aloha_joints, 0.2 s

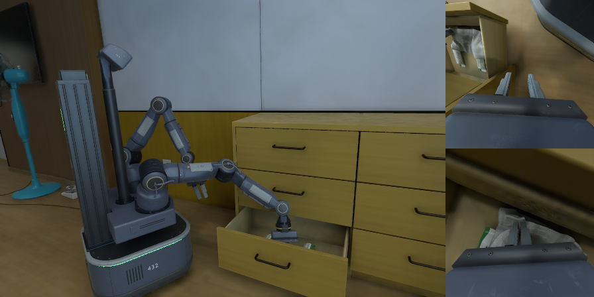R joints 12 93 -74 47 -136 -54 85, 502 -551 159, -20 -31 -93, -81 58 -1, 4. L joints -47 51 -10 118 3 6 62, 352 -85 342, 16 -30 -94, -41 85 -34, 36. Torso joints 15. Camera -258 -1247 921, 53 81 -24, 83 -56 -5
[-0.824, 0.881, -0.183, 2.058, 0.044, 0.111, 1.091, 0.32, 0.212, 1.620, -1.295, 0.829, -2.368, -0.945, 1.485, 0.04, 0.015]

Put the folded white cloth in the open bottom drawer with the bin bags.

[-0.824, 0.882, -0.183, 2.058, 0.044, 0.110, 1.091, 0.33, 0.214, 1.621, -1.296, 0.827, -2.369, -0.947, 1.485, 0.00, 0.015]
